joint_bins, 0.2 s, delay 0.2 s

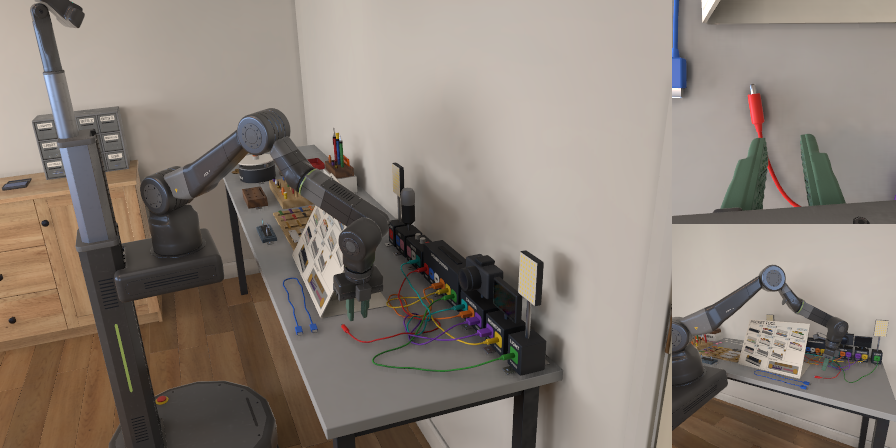R joints 52 69 47 9 74 -144, 430 -529 860, 1 22 -97, 100 -2 1, 24. Torso joints 513. Base. Camera -18 -1761 1619, 29 88 -37, 94 -34 -7

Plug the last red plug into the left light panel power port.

128 124 140 128 120 124 57 128 128 128 128
